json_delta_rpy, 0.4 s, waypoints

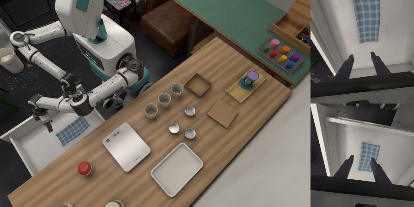R 376 -29 776, 26 -1 -97, 7 100 1, 60. L 568 -41 777, 27 -2 -96, 7 100 0, 60. Base. Camera 426 719 1932, -34 -29 -90, -68 73 1

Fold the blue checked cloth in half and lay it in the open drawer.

{"right": {"position": {"x": 1.3, "y": 13.2, "z": 49.2}, "rotation": {"roll": -0.1, "pitch": 0.4, "yaw": 0.0}}, "left": {"position": {"x": 1.2, "y": 13.3, "z": 49.0}, "rotation": {"roll": 0.0, "pitch": 0.6, "yaw": 0.0}}, "base": {"forward": -0.2, "left": -0.1, "turn_left": 0.0}}
